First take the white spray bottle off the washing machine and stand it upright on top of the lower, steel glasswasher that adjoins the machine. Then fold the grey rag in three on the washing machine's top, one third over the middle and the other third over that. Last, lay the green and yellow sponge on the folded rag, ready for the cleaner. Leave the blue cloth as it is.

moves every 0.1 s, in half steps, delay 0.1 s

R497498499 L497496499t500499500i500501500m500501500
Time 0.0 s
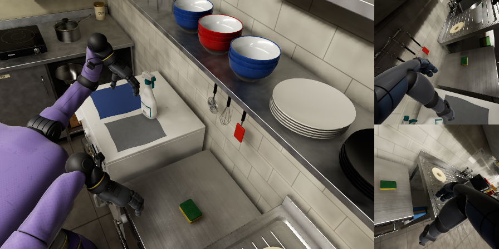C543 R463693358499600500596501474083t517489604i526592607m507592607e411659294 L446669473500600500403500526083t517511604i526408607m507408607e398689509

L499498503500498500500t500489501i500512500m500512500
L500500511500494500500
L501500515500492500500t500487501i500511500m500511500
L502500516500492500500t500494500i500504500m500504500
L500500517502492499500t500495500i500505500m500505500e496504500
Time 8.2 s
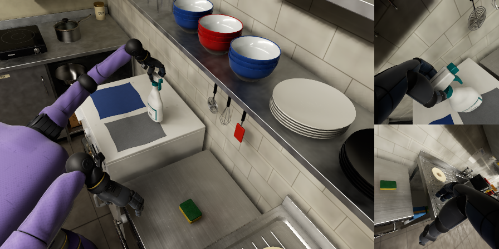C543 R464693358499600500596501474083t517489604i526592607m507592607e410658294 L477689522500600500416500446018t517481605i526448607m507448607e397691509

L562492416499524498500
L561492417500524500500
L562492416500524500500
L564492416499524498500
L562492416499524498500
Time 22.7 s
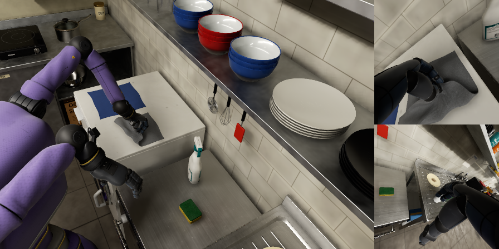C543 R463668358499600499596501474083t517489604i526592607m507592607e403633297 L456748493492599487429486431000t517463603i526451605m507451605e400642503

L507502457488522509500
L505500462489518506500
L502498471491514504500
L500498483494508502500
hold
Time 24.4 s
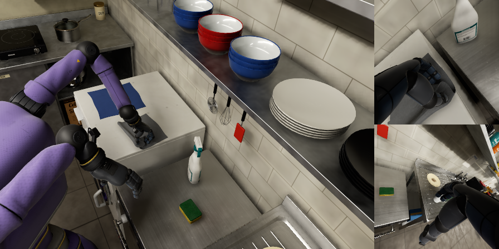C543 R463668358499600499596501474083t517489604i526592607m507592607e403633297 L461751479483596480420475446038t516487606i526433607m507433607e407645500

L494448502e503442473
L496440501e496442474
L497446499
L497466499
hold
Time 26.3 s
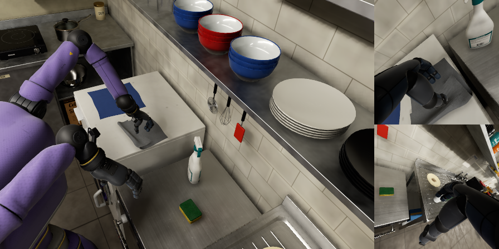C543 R463668358499600499596501474083t517489604i526592607m507592607e403633297 L460738488490598486425483436038t516487605i526433606m507433606e402633497

L493500567518474491500e493514511
L493500571516472492500e495514510
L492502576512472493500e497516510
L492504580509470495500e500514506
L493506582506468498500
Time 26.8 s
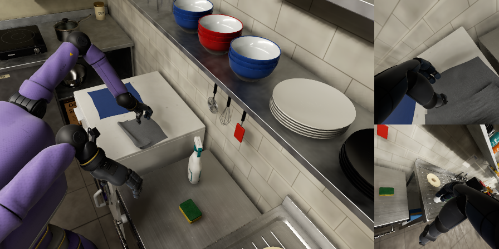C543 R463668358499600499596501474083t517489604i526592607m507592607e403633297 L459739508499600498443498418038t516487605i526433606m507433606e400636500

L494508581502468499500
L493512578502472499500
L492524552502480499500
L495532521
L497520503500498500500
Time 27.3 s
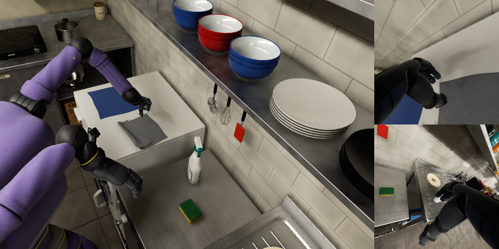C543 R463668358499600499596501474083t517489604i526592607m507592607e403633297 L458745526500600500465500406038t516487605i526433606m507433606e400643503

L497504499
hold
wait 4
L499494498
hold
hold
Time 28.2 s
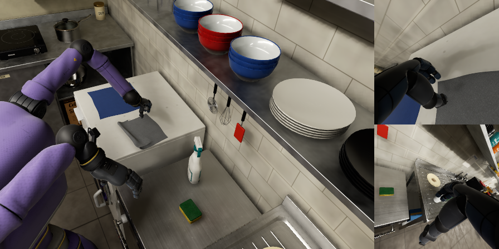C543 R463668358499600499596501474083t517489604i526592607m507592607e403633297 L459747527500600500465500406038t516487605i526433606m507433606e400646504

hold
L496506500
L492524501502498499500
L490536502
L492538501
L496528500
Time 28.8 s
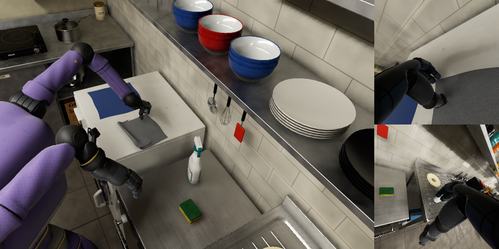C543 R463668358499600499596501474083t517489604i526592607m507592607e403633297 L458752527500600501466500406038t516487605i526433606m507433606e399652506

L496516500
L493514498
L494510500
L493508498t502499501
hold
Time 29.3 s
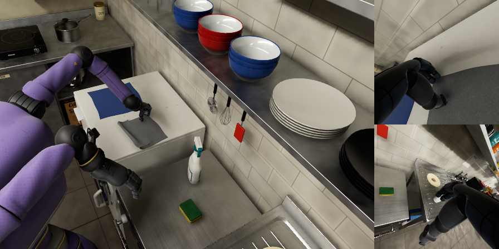C543 R463668358499600500596501474083t517489604i526592607m507592607e404633298 L458754527500600501466501406038t515487605i526434606m507434606e398655507

Lt503499501i500499501
hold
Lt503499500
L493508498
L493506498498500501500i500499501
Lt504499500
L493504498498500501500
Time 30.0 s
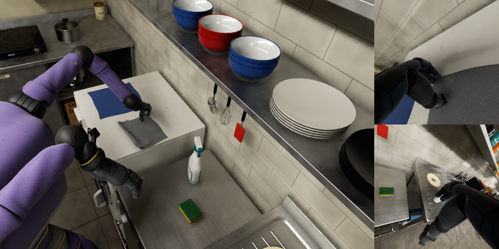C543 R463668358499600499596501474083t517489604i526592607m507592607e404633298 L458754527500600500465500406037t516487606i526434606m507434606e399655507

L493504498
Li500498500
Lt501499500m500499500
Lt500499500i500498501
Li500498501
Lt499495500i500504500m500504500
Li500505500m500505500
Lt499495500
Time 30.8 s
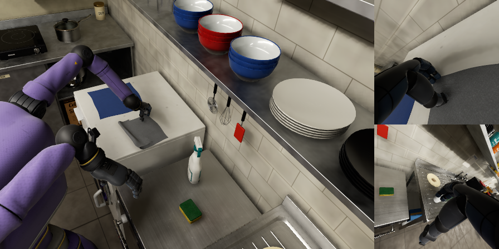C543 R463668358499600499596501474083t517489604i526592607m507592607e404633298 L458754527500600500465500406034t518485606i526435606m507435606e399654506

Lt499496500i500505500m500505500
L493506498t499496500i500505500m500505500
Lt499496500
Lt500495500i500504500m500504500
Lt500495499i500504500m500504500
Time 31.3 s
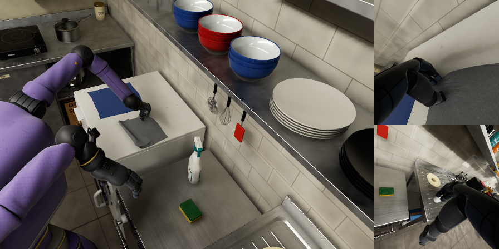C543 R463668358499600499596501474083t517489604i526592607m507592607e404633297 L458754527500600499465499406023t517481606i526442606m507442606e398654507

L493504498t500494500i500504501m500504501
Li500504501m500504501
Lt501495500i500504500m500504500
Lt501494500i500505500m500505500
L494506496t501494500i500505500m500505500
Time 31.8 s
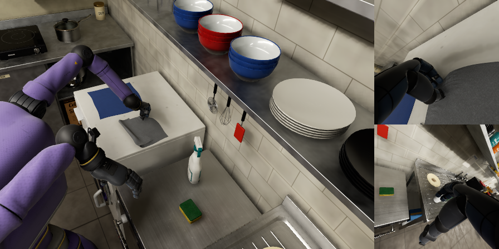C543 R463668358499600499596501474083t517489604i526592607m507592607e404633298 L458754528500600500465500406012t516476606i526448606m507448606e399654506

Lt501493499i500501500m500505500
L492506497t501498499i500499500m500505500
Lm500506500
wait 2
Lm500505500
hold
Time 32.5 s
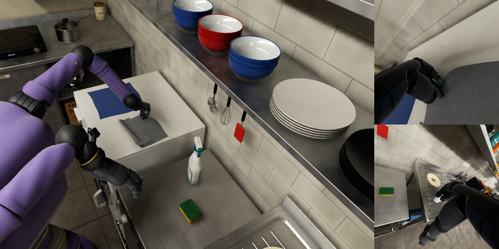C543 R463668358499600499596501474083t517489604i526592607m507592607e404633297 L458754528500600500465500406004t516472605i526453606m507453606e398654506

Li500498500m500501500
Lt501494499i500503499
Lt501489497i500506497m500503499
Lt502485495i500509496m500505498
hold
Lt502487496
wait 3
L494502496499502503500
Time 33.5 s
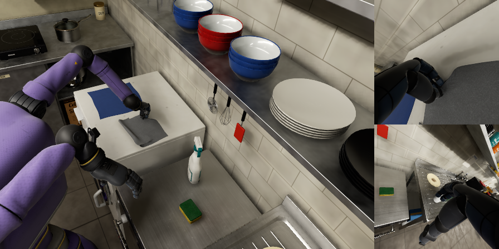C543 R463668358499600499596501474083t517489604i526592607m507592607e404633297 L458754528500600500465500406001t515471605i526454606m507454606e398654507

L495490487501508502500
L494476479500512500500
L495466474501514497500
L495466476502514499500
L497478486
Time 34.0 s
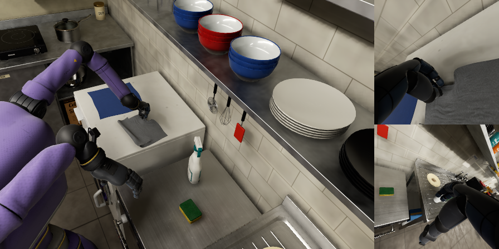C543 R463668358499600499596501474083t517489604i526592607m507592607e403633297 L458750523500600500457500410000t515469605i526455605m507455605e399649505

hold
L497496499
hold
L497494497500502500500
L497482493501510497500
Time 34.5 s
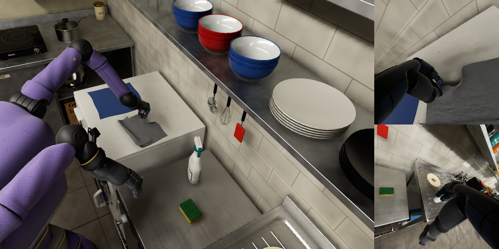C543 R463668358499600499596501474083t517489604i526592607m507592607e403633297 L458748522500600500455500411000t515469605i526455605m507455606e399646504

L499468487503518497500
L500458483503524497500
L499458479502528495500
L494466472500530494500
L485482465495528493500
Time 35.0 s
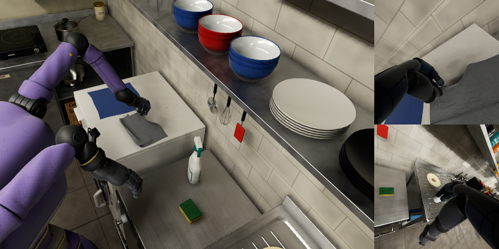C543 R463668358499600499596501474083t517489604i526592607m507592607e403633297 L458740519504600502438504421000t515469605i526455606m507455606e397638502

L472510455490524491500
L462532446488520490500
L462538446486518490500
L470528456488514492500
L483514472494508496500
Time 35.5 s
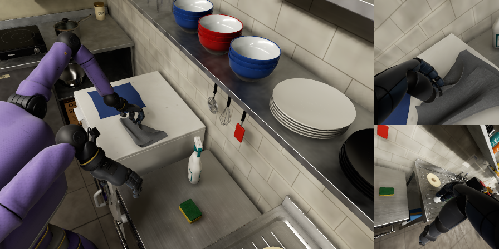C543 R463668358499600499596501474083t517489604i526592607m507592607e404633297 L451745506512599491424503435000t515469605i526455606m507455606e387641507

hold
L497498499500500500500
hold
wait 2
L485498516495506498500
L469498531490514495500
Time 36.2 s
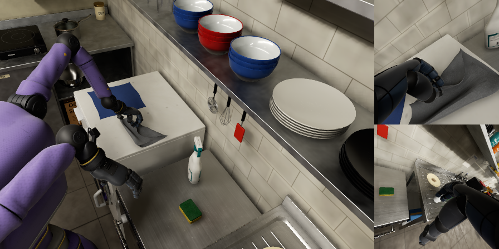C543 R463668358499600499596501474083t517489604i526592607m507592607e404633297 L450747504512599489423503437000t515469605i526455606m507455606e386643508

L464498535488516496500
L467498532490514495500m500504499e459508509
L469498531490514495500
L470498528490514497500i500508497
L473498525492512497500t503488496
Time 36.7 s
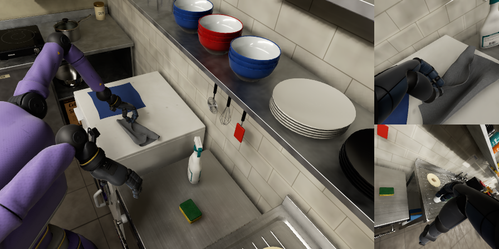C543 R463668358499600499596501474083t517489604i526592607m507592607e404633297 L442747512515596477415500447000t515469605i526455606m507455606e374644510

L478500521495508498500i500508496
L486498509497504499500m500504498
hold
L499498498
L499498498
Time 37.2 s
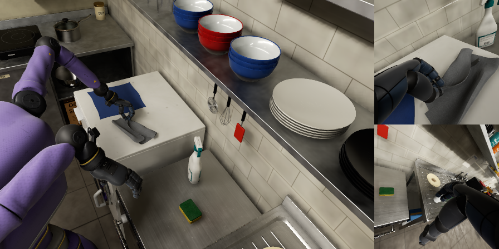C543 R463668358499600499596501474083t517489604i526592607m507592607e404633297 L438747516514595472412499453000t515470605i526455606m507455606e363650512

hold
hold
L504490494499502496500
L515482488496504491500
L523472481497508486500
